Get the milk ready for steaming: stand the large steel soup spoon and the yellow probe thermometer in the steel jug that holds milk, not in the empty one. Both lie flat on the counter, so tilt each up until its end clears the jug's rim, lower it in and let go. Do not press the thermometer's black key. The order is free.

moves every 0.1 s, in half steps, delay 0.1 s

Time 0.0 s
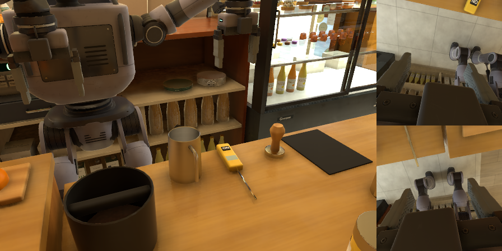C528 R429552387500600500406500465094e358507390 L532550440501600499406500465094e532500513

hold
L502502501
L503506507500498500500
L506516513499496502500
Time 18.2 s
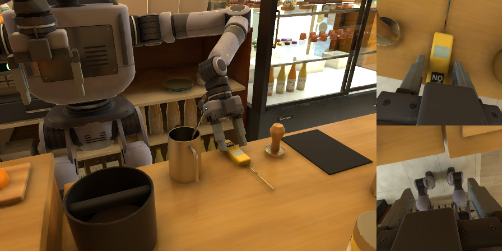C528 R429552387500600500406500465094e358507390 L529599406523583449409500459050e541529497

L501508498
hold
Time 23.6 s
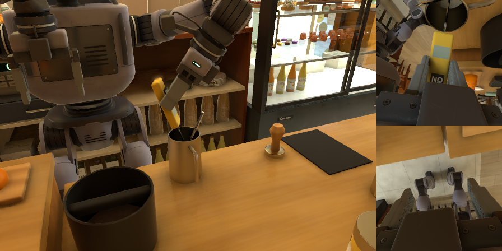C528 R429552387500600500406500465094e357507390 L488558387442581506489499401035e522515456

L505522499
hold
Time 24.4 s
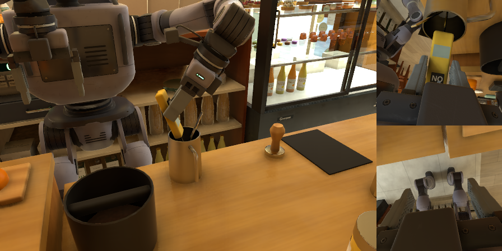C528 R429552387500600500406500465094e358507390 L489562387442581506489499401040e523517456

hold
hold
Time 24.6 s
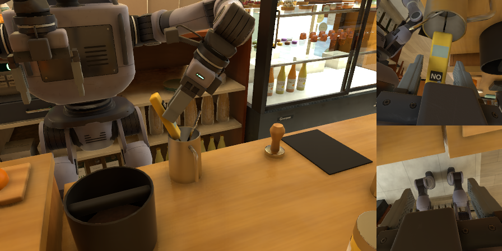C528 R429552387500600500406500465094e358507390 L489562387442581506489499401054e523517456

L504492500
L513476501
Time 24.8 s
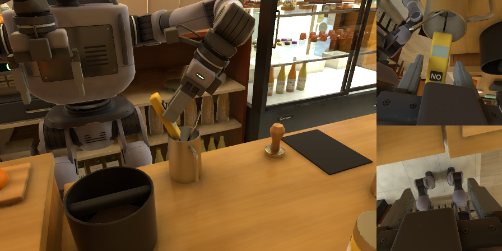C528 R429552387500600500406500465094e358507390 L490562387442581506489499401054e523517456

L523454500
L531436503
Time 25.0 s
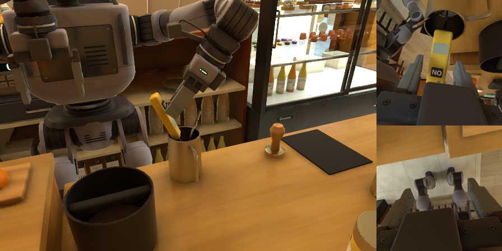C528 R429552387500600500406500465094e358507390 L492558387442581506489499401054e523517456

L534426506
L530422512
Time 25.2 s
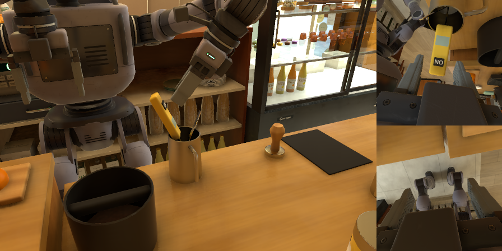C528 R429552387500600500406500465094e358507390 L495551388442581506489499401054e522515456

L525424517
L518430520e492468505
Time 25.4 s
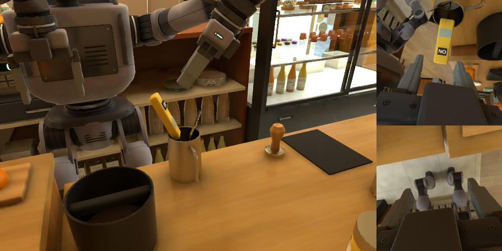C528 R429552387500600500406500465094e358507390 L498542389442581505489499401054e521512456

L513446517e491472506
L508462514
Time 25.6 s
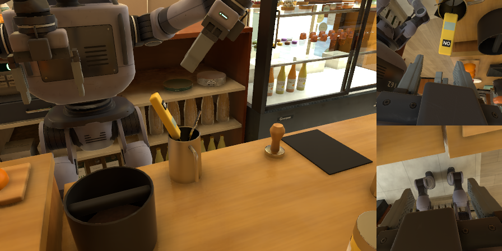C528 R429552387500600500406500465094e358507390 L500535391442581505489499401054e520509457

L504480509
hold
